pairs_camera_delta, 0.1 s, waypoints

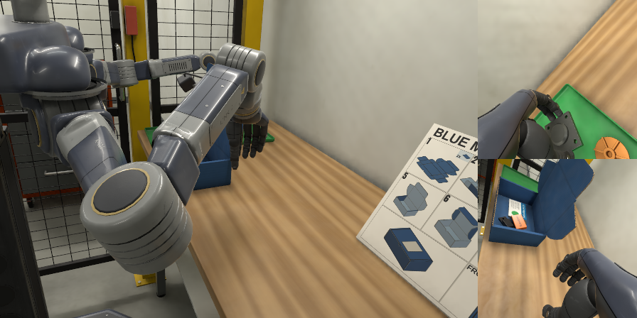R -2 -4 744, -6 91 41, 20 -39 90, 46, tips 14 17 124, 21 78 125, 4 77 125, -13 77 122, -27 80 109. L -5 -156 1317, -5 91 41, -99 1 -14, 53, tips 15 -11 124, 24 -78 126, 6 -79 125, -10 -43 56, -22 -42 51. Base. Camera 1321, 6 -91 -40

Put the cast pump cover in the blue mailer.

R: position x=+1 y=+0 z=+0 rotation rx=-0.3 ry=-0.7 rz=-0.3 grip=-1 thumb thumb_x=+0 thumb_y=+0 thumb_z=+0 index index_x=+0 index_y=+0 index_z=+0 middle middle_x=-1 middle_y=+0 middle_z=+0 little little_x=+0 little_y=+0 little_z=+0 | L: position x=-31 y=-5 z=-3 rotation rx=-0.6 ry=+0.7 rz=+0.9 grip=-14 thumb thumb_x=+1 thumb_y=-16 thumb_z=-1 index index_x=+0 index_y=+8 index_z=-1 middle middle_x=+0 middle_y=+7 middle_z=-1 ring ring_x=+0 ring_y=+0 ring_z=+0 little little_x=+0 little_y=+0 little_z=+0 | base forward=+0 left=+0 turn_left=+0.0
